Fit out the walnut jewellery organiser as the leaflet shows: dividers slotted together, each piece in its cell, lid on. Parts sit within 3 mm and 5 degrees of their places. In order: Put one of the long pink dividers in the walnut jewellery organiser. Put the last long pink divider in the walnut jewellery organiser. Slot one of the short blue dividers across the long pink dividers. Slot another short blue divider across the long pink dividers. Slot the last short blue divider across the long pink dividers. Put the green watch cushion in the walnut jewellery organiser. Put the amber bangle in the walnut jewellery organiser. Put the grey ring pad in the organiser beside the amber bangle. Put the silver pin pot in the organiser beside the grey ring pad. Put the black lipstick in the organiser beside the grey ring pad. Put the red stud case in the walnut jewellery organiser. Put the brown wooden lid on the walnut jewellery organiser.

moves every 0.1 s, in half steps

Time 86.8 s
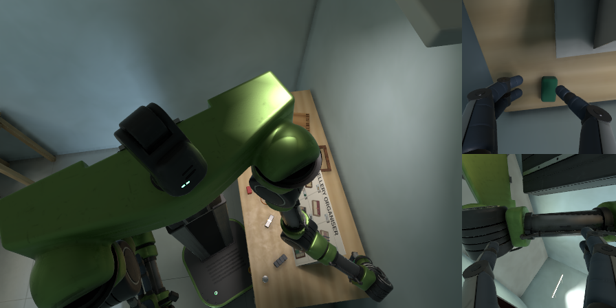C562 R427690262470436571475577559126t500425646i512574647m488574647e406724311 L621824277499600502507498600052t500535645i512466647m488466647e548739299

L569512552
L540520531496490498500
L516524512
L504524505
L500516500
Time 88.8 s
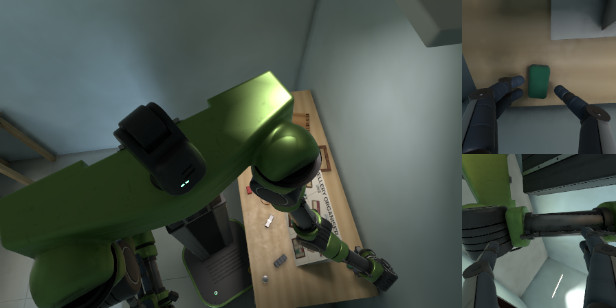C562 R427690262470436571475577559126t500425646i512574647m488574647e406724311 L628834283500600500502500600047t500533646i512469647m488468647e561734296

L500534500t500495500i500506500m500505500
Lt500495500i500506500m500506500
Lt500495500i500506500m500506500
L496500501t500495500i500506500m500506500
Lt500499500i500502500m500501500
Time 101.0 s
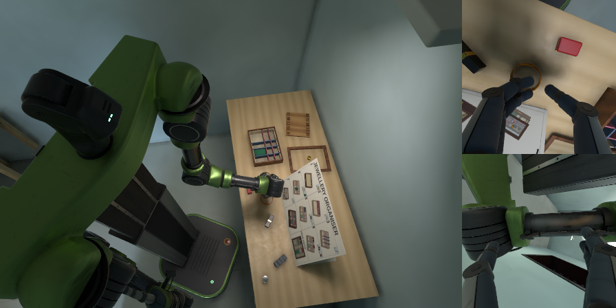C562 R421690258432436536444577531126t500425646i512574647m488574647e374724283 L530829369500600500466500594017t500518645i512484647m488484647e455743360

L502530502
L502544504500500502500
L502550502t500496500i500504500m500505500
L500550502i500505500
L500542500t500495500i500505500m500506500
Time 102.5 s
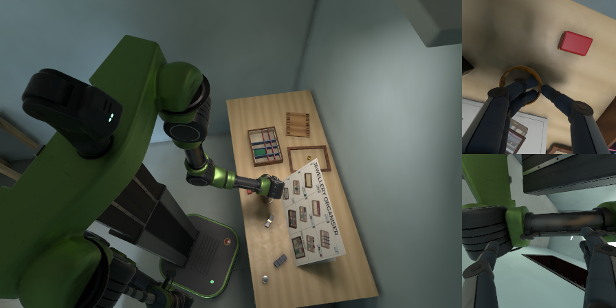C562 R422690258432436536444577531126t500425646i512574647m488574647e374724283 L530835371499600500466500594003t500511645i512490646m488491646e458743360

L488422589506482502500
L484444627508476504500
L483466655508470506500
L481478669510468506500
L480486673510466506500
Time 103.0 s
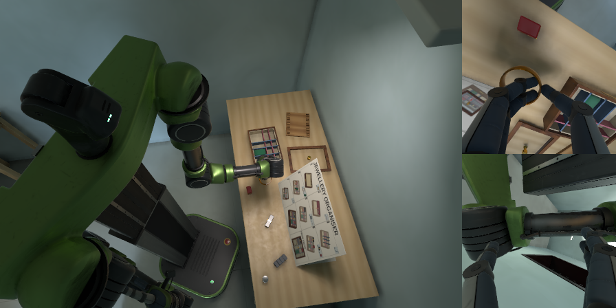C562 R421690258432436537444577531126t500425646i512574647m488574647e375724283 L528823394497600504452495587003t500511645i512491646m488491646e458743358

L478488675512466505500
L478488677512466507500
L478488677510466508500
L478488677510466508500
L478488675510468508500
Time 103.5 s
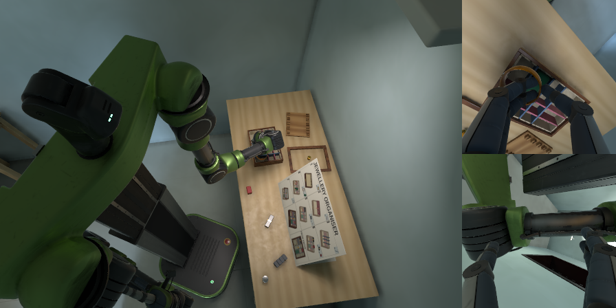C562 R422690258432436537444577531126t500425646i512574647m488574647e375724283 L523821429491599508433488573003t500511645i512491646m488491646e472743365

L479490665510470508500
L480494647508472508500
L485502611506478506500
L489510573504486504500
L494518536
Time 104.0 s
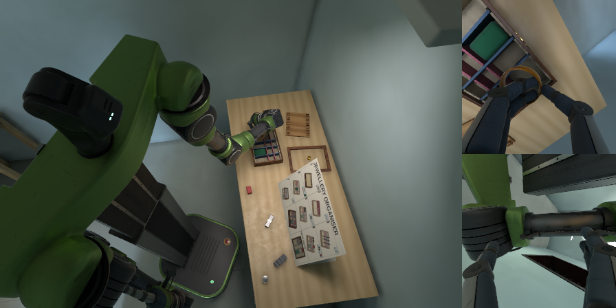C562 R422689259432436537444577531126t500425646i512574647m488574647e375724283 L520821456485598511422482560003t500511645i512491646m488491646e486738382

L497520514
L498516504
hold
hold
hold
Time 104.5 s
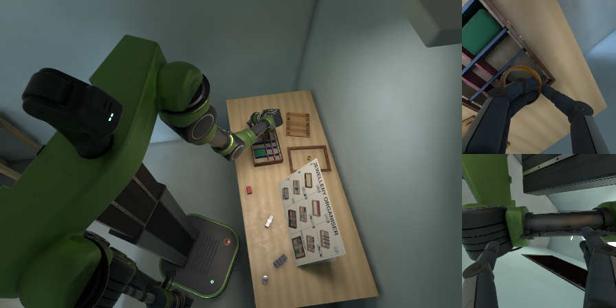C562 R422690259432436537444577531126t500425646i512574647m488574647e374724283 L520824458485598511421481559003t500511645i512491646m488491646e488737385

hold
L500510498502500502500
L498522496
L498532496
L498536498
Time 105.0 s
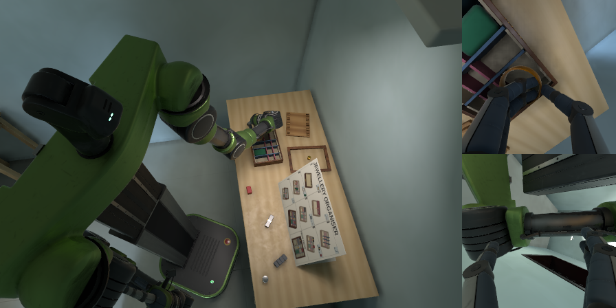C562 R422690259432436537444577531126t500425646i512574647m488574647e374724283 L519828458484598512422480559003t500511645i512491646m488491646e490736386

L500534498
L500530498t500494498i500505498m500505498
L498522498t500498499i500502499m500502499
Lt500501500i500499500m500499500
L500504498t500501499i500497500m500497500
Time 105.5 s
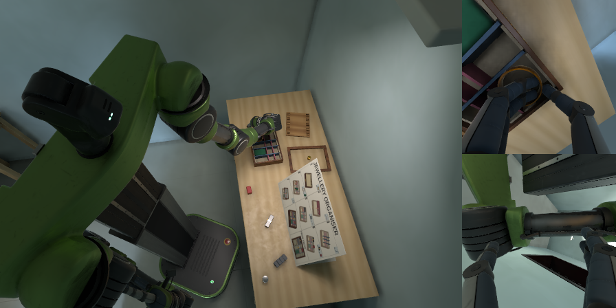C562 R422690259432436537444577531126t500425646i512574647m488574647e374724283 L519833458484598512422480559006t500514645i512491646m488490646e493734389

Lt500502499i500496500m500497500
hold
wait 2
Lt500499500
hold
L498494498t500504500i500494500m500493500
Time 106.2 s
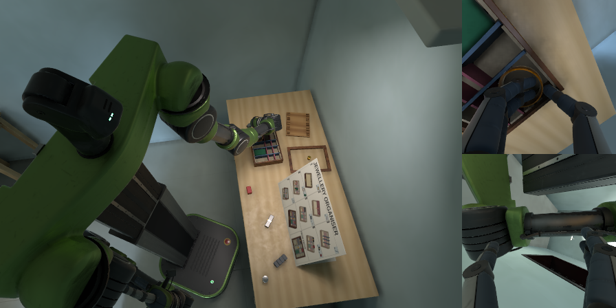C562 R422690259432436537444577531126t500425646i512574647m488574647e374724283 L520833458484598512422480559011t500515645i512487646m488488646e493734389

L498476498t500516500i500486500m500485500
L500456492500496498500t500517500i500485500m500485500
L502448460493478488500t500510500m500489500
L507454420485458475500
L509472378480436461500
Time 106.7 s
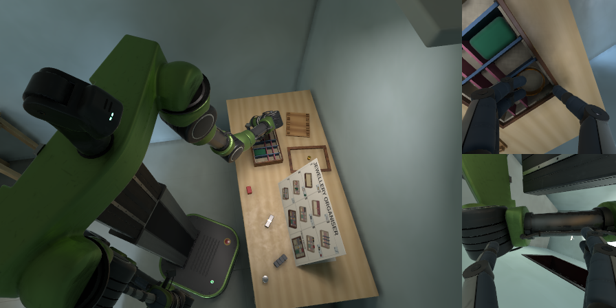C562 R422690259432436536444577531126t500425646i512574647m488574647e375724283 L520826451490599506413489548042t500530645i512472646m488472646e488737383

L512490351480424455500t500500501
L515500335486416459500
L518502327491416466500
L520502325495416476500
L520500325497416484500
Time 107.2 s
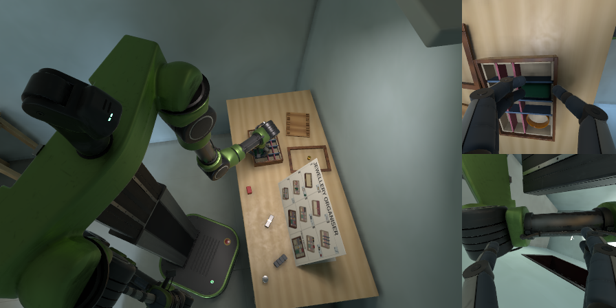C562 R421690258432436536444577531126t500425646i512574647m488574647e374724283 L525826419514599502401514495042t500531646i512471646m488471646e473743367

L522500325500416492500
L522500325500416496500
L522500325498418498500
L520500325496418500500
L522498325494418502500
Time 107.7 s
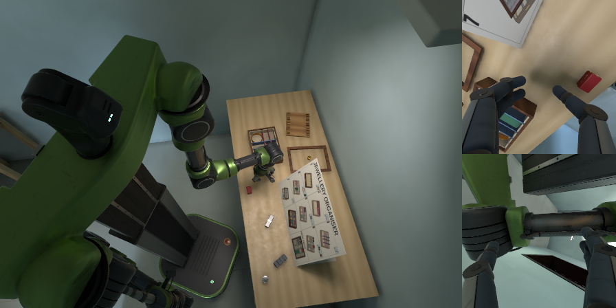C562 R421690258432436536444577531126t500425646i512574647m488574647e374724283 L530825385514598511420518443042t500531646i512471646m488471646e461743358

L522498325494418504500
L522498325492418504500
L522498325490418504500
L522498325488418503500
L522498325488418503500
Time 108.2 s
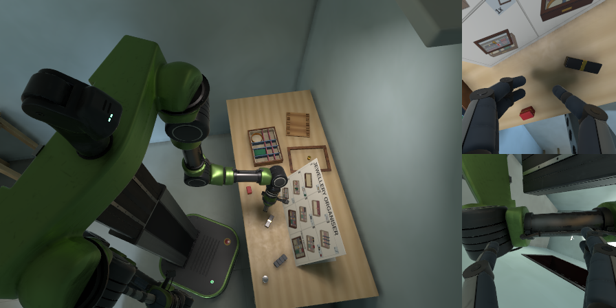C562 R421690258432436536444577531126t500425646i512574647m488574647e374724283 L535825351505599513462514408042t500531646i512471646m488471646e456743359

L522498325488418503500
L524496325488418501500
L524496325486418501500
L524496325486418499500
L524498325486418497500
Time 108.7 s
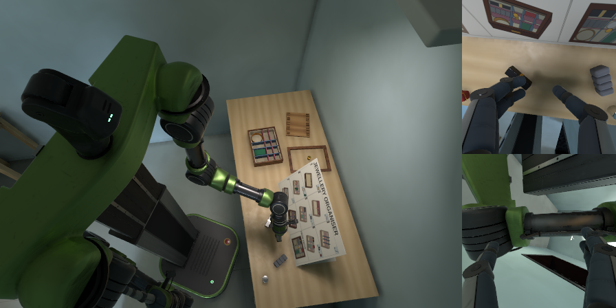C562 R421690258432436536444577531126t500425646i512574647m488574647e374724283 L540824317498600508516508402042t500531646i512471646m488471646e460743361

L524498327488418497500
L523500337488424495500
L520502357490434494500
L513512393492454494500
L507520432494472496500
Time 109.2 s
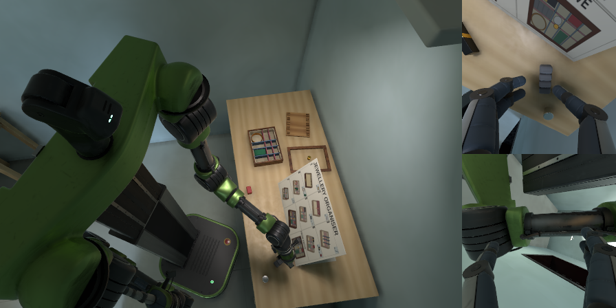C562 R422690258432436536444577531126t500425646i512574647m488574647e374724283 L544825289499600502558502418042t500531646i512471646m488471646e470743355

L503526466496486498500
L501524486
L500518496
hold
hold
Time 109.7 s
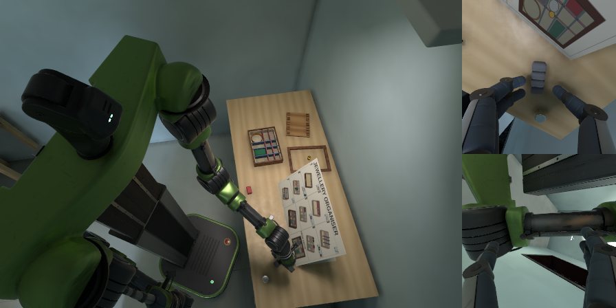C562 R422690258432436536444577531126t500425646i512574647m488574647e374724283 L544829286499600500561501421042t500531646i512471646m488471646e473743352

hold
hold
L498518504498498498500
L498534506t500495500i500503500m500504500
L498548506i500504501m500505500
L500548504t500494500
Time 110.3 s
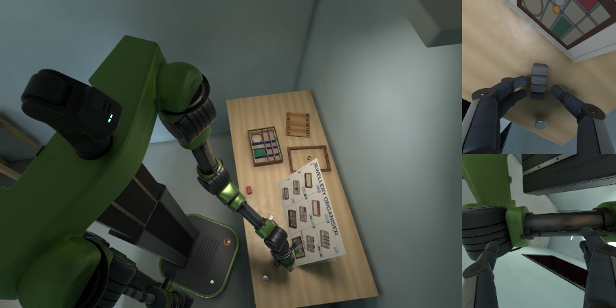C562 R421690258432436536444577531126t500425646i512574647m488574647e374724283 L544835286500600500562500421035t500526646i512474647m488475646e474742352

L500534502t500494500i500504500m500505500
Lt500495500i500506500m500505500
Lt500494500i500506500m500505500
Lt500494500i500505500m500505500
Lt500498500i500501500m500501500
L498496500t500495498i500504499m500503499
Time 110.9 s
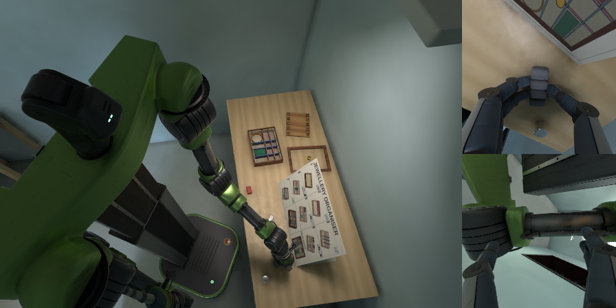C562 R421690258432436536444577531126t500425646i512574647m488574647e374724283 L544838287500600500562500421025t500521646i512478647m488479647e475742350

L498478500t500492496i500507497m500506497
L498454504t500490496i500508497m500508497
L499428522500498500500
L496418550500494500500t500490497i500508498m500508498
L494432592500488500500
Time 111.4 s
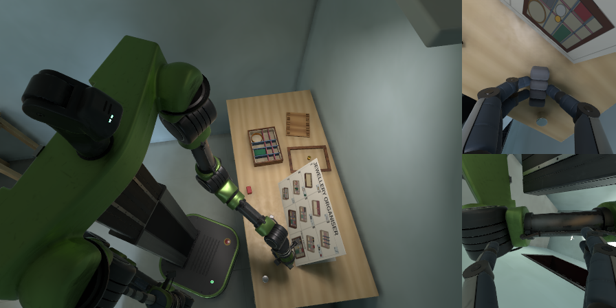C562 R422690258432436536444577531126t500425646i512574647m488574647e374724283 L544829289500600499563500422023t500520645i512479647m488479646e471743355

L492458628500482500500
L491480657500478500500
L491494669502476500500
L491500673502474500500
L491502673502472500500
